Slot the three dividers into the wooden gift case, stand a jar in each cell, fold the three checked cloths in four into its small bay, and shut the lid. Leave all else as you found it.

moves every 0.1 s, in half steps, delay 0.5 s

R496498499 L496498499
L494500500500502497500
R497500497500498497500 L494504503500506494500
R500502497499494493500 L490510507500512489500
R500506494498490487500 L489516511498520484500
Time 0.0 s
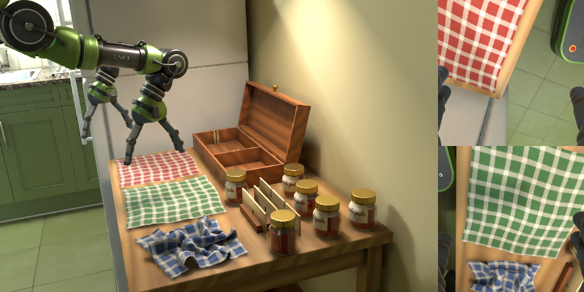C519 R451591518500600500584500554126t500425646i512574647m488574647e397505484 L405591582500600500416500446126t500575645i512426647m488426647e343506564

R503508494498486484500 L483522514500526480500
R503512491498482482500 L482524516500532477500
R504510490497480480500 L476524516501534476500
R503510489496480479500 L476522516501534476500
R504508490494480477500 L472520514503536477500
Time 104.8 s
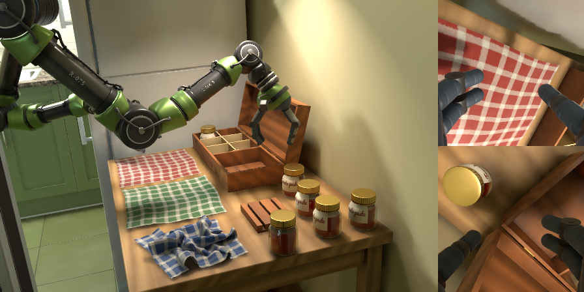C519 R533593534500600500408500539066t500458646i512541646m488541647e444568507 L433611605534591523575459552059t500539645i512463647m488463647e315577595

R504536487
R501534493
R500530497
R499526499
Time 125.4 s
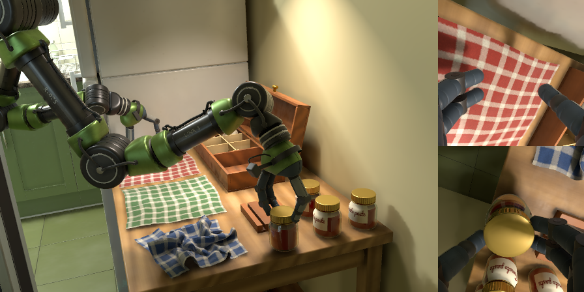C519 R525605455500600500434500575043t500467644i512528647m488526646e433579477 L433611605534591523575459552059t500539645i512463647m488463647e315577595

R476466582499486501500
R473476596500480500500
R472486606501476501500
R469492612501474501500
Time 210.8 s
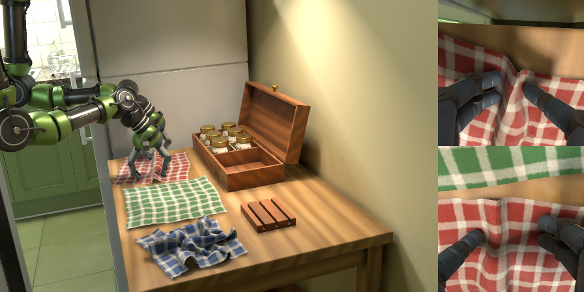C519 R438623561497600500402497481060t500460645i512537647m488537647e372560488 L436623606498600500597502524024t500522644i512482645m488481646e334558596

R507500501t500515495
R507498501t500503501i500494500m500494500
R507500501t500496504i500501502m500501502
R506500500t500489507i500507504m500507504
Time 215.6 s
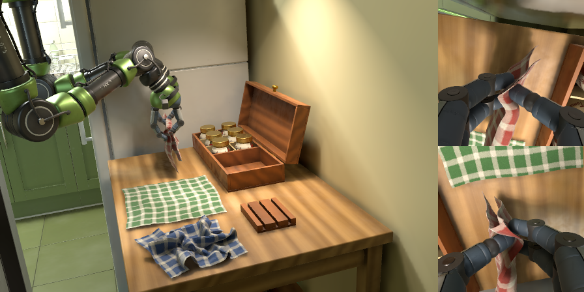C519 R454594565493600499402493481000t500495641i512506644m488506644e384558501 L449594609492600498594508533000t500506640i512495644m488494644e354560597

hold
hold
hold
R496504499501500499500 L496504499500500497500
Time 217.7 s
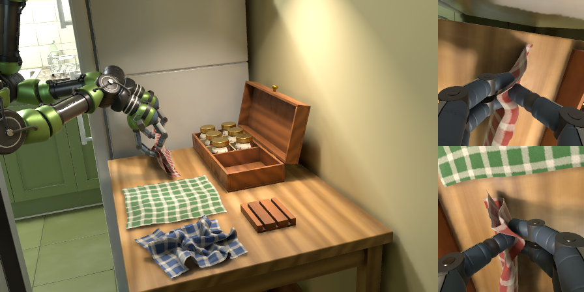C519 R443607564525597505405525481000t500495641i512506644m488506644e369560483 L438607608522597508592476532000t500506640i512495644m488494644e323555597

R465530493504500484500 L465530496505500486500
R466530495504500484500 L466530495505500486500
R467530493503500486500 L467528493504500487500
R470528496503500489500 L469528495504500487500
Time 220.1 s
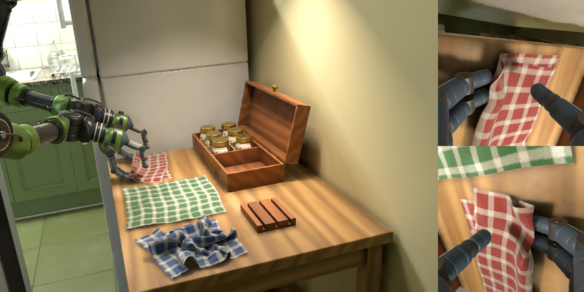C519 R428619562548587510414549483042t500469645i512529646m488529647e368558471 L422619606545588516583452529042t500530646i512471647m488471647e305545607

R474484492497500506500 L476484488497500506500
R479472493497500511500 L480472489496500510500
R483460495497500517500 L486460492495500514500
R489454494496500518500 L490454493495500517500
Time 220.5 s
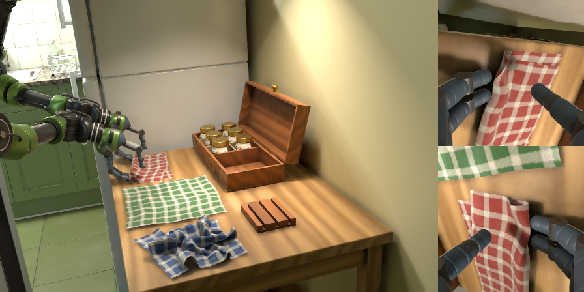C519 R425619561548587510414549483042t500470645i512529646m488529647e369558470 L420619604545588516583452529043t500531646i512471647m488471647e304544610

R493456496497500517500 L493456496495500517500
R496466499499500513500 L496466496496500513500
R497480500499500507500 L497480497497500509500
L500490497
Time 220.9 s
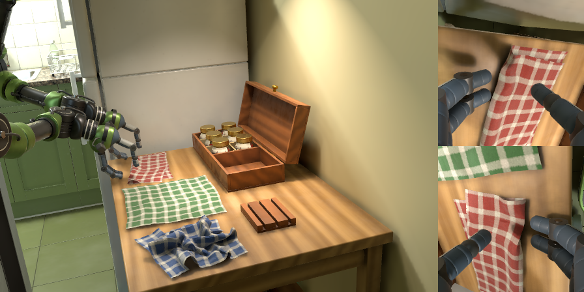C519 R421616560544589509412545483042t500470645i512529646m488529647e369558468 L416616602542590515584456530043t500531646i512471647m488471647e302542615

R500496500
hold
hold
hold
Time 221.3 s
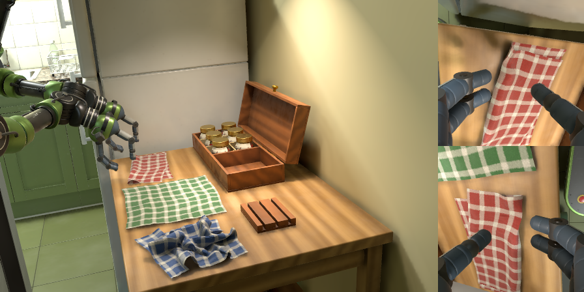C519 R419609559536593508409537482042t500470645i512529646m488529647e368557467 L414609602534593512588464531043t500531646i512471647m488471647e300541613

hold
hold
R500502500
hold
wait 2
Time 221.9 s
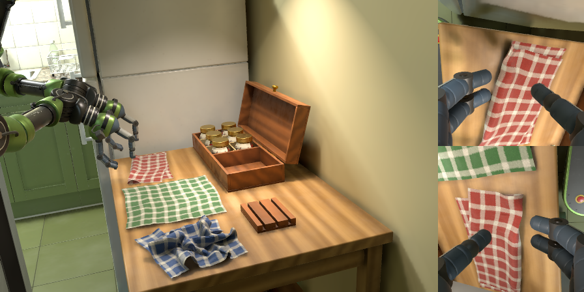C519 R419609559535593507409536482042t500470645i512529646m488529647e368557467 L414609601533594512588465531043t500531646i512471647m488471647e301542613

R516502498500502503500
R534506500499504504500
R562512499499508507500
R581518500499512510500
R595520500497514511500
R598522500497514511500
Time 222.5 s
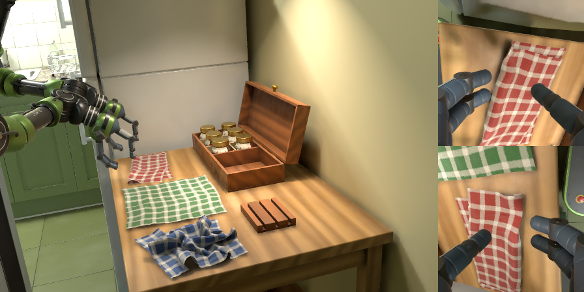C519 R419609559535593507409536482042t500470645i512529646m488529647e368557467 L414609601533594512588465531043t500531646i512471647m488471647e301542613

R589522500499512510500
R576522502499510507500
R559524505
R542526505
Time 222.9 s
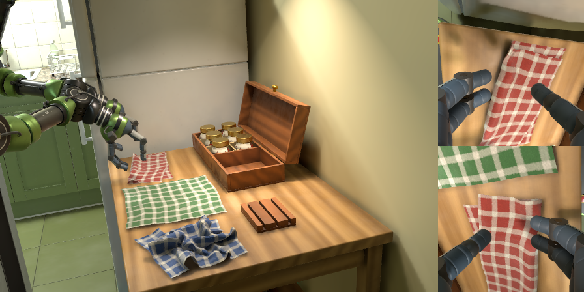C519 R429611559531595505406532486042t500470645i512529646m488529647e367558472 L414609601533594512588465531043t500531646i512471647m488471647e301542613

R528526505
R518522504
R511518503
R504516501
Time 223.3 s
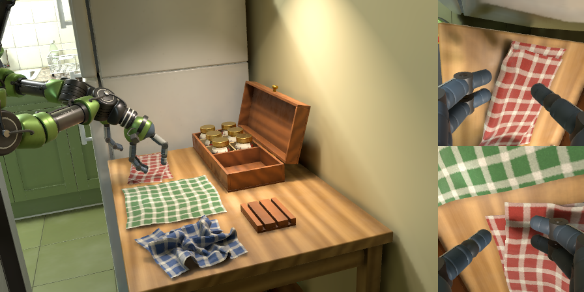C519 R443615559526597502404526492042t500470645i512529646m488529647e368559482 L415609601533594512588465531043t500531646i512471647m488471647e301542613

R501512499
R499508499
hold
R499502499
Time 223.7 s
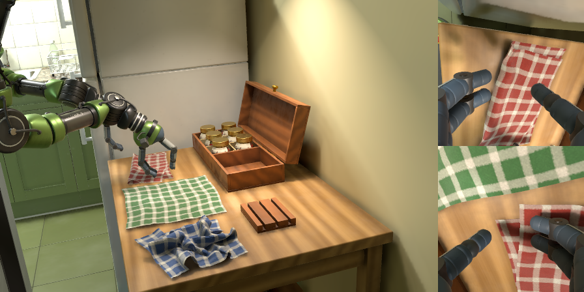C519 R449619560526597501404526493042t500470645i512529646m488529647e371560486 L415609601533594512588465531043t500531646i512471647m488471647e301542613

hold
hold
R503500500501498501500
R504500501
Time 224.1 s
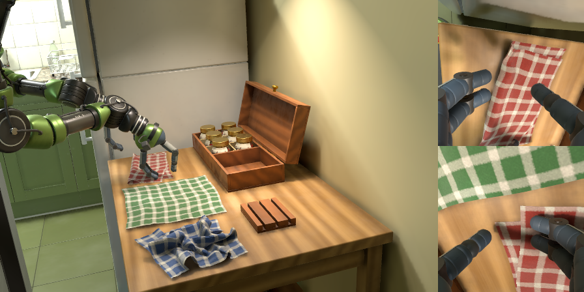C519 R449621561526597501404526493042t500470645i512529646m488529647e371560487 L415609601533594512588465531043t500531646i512471647m488471647e301542613

R509500506500496500500
R511500508500494500500
R513500510500494500500
R514500511501494499500m500501500
R514500511501494499500
R514500511500492500500i500501501
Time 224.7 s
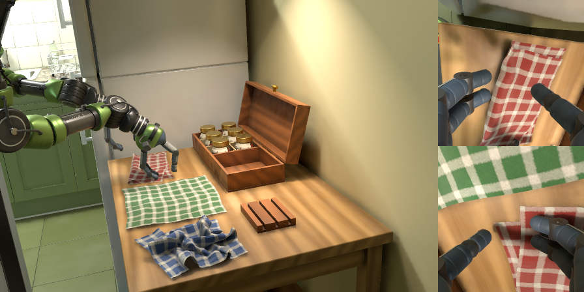C519 R449621561525597502404525492042t500470645i512529646m488529647e371560487 L414609601533594512588465531043t500531646i512471647m488471647e301542613

R513500510500492500500
R513500510500492500500
R513500510i500501500
R514500511501494499500
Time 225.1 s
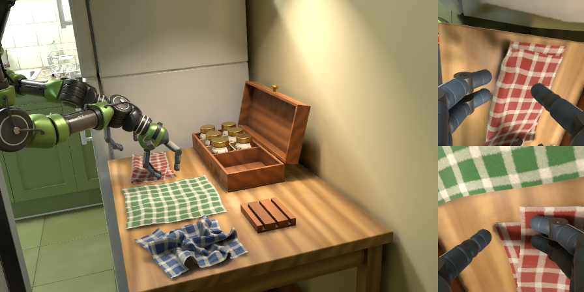C519 R452621563525597503404526489042t500470645i512529646m488529647e372560488 L414609601533594512588465531043t500531646i512471647m488471647e301542613

R514500511501494499500
R513500510500492500500
R511500508500494500500m500499500
R509500506500494500500
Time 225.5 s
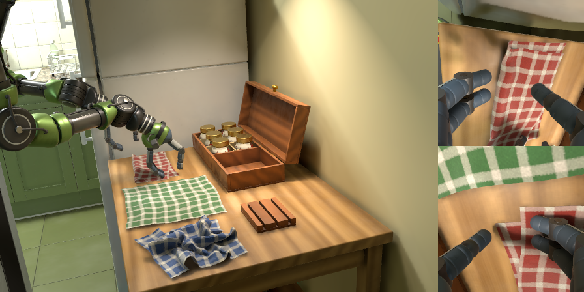C519 R454621564525597504405525485042t500470645i512529647m488530647e373560490 L414609601533594512588465531043t500531646i512471647m488471647e301542613

hold
hold
R500500500
hold
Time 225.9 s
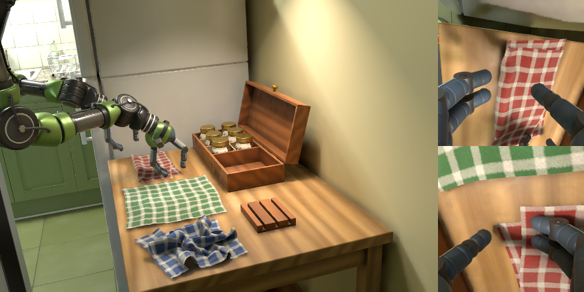C519 R456621566525597505405526481043t500470645i512529647m488530647e374560491 L415609601533594512588465531043t500531646i512471647m488471647e301542613

hold
R497502500500494503500t500502500i500498500m500498500
R493504499497488506500t500510497i500492498m500492498
R492506500497482511500t500505500i500495500m500495500
R492504500496482513500t500503500i500496500m500496500
R493504501496482516500t500502502i500497501m500497501
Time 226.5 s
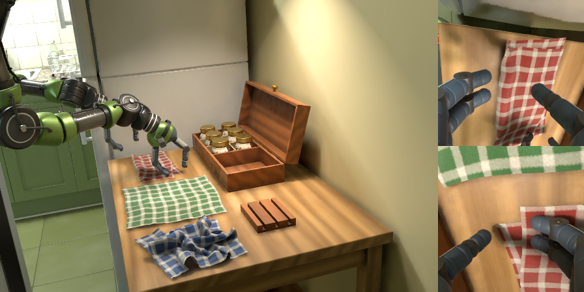C519 R457621567525597506406526479042t500470645i512530647m488529647e375560492 L415609601533594512588465531043t500531646i512471647m488471647e301542613

R494504500495484517500t500503501i500497501m500497501
R497504500493488521500t500502500i500499500m500499500
R499504499492492523500t500510497i500492498m500493498
R501504499490496524500t500501500i500501500m500500501
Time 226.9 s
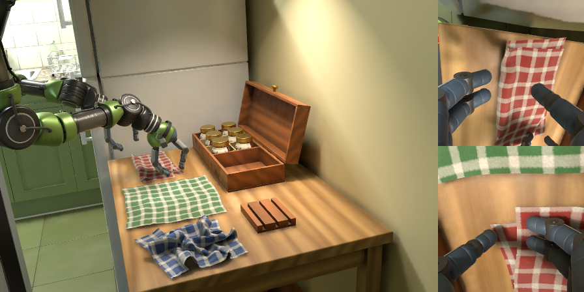C519 R456622567521598506406522473031t500476644i512524646m488523646e375560492 L415609601533594512588465531043t500531646i512471647m488471647e301542613

R503504500492498523500t500506498i500496499m500496499
R503502500492500520500t500497501i500502501m500502501
R500502500495500517500t500497501m500503501
R500502500
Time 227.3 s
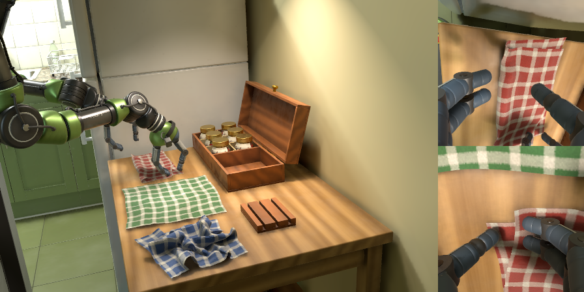C519 R455623567510599504407511464025t500478645i512520646m488520646e376559493 L414609601533594512588465531043t500531646i512471647m488471647e301542613

R499502499497500506500i500502501m500504501
R499502499m500501500
Rt500497501
hold
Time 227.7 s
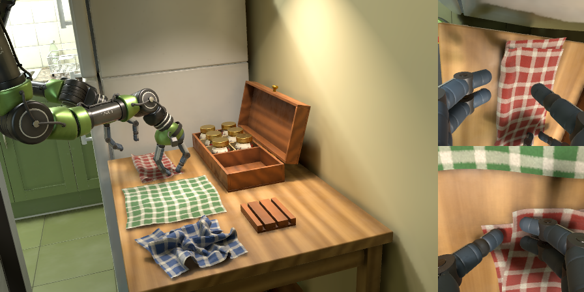C519 R455623567498600499407497463018t500482644i512518645m488517646e381559498 L415609601533594512588465531043t500531646i512471647m488471647e301542613

Rt500497502
Rt500496502
hold
hold
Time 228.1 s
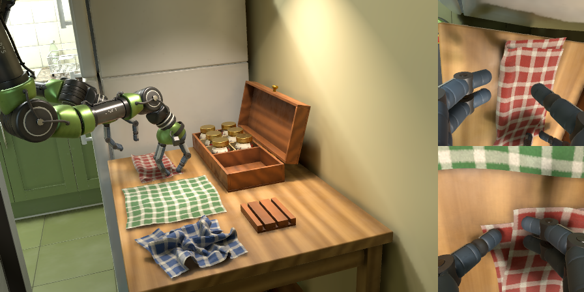C519 R455623567494600498407494463022t500481645i512520647m488520647e383558500 L414609601533594512588465531043t500531646i512471647m488471647e301542613

R501504499500502500500t500501500i500498500m500498500
R504504501500504503500t500508497i500493498m500493498
R506504503500506503500t500517493i500486495m500486495
R506504503499508504500t500519491i500485494m500485494
R507500501499508504500t500522488i500482492m500482492
R507498501499510504500t500516491i500486494m500486494
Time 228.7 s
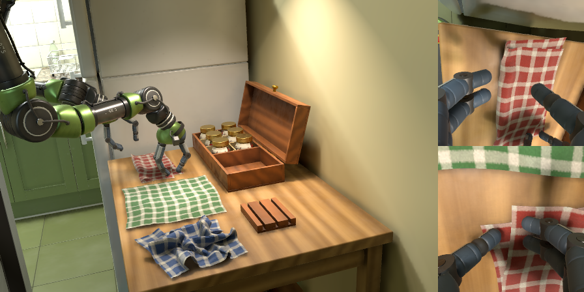C519 R455623567494600498407494463022t500481645i512520647m488520647e383558500 L414609601533594512588465531043t500531646i512471647m488471647e301542613

R507498501497512506500t500512494i500488495
R506498503497514506500t500511495m500489496
Rt500511495i500489496
Rt500512494i500488495m500488495
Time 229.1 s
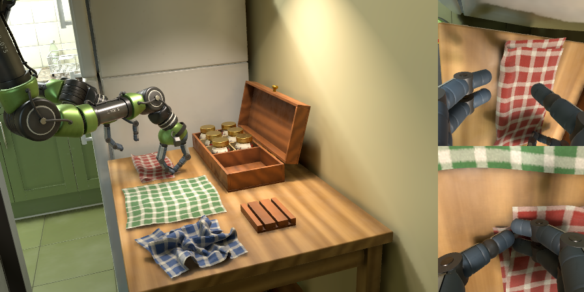C519 R456624568492600498406492466000t500497638i512507642m488507642e384558501 L415609601533594512588465531043t500531646i512471647m488471647e301542613

hold
Rt500490506i500505503m500505503
Rt500499502i500498500m500498500
Rt500492504i500504502m500504502
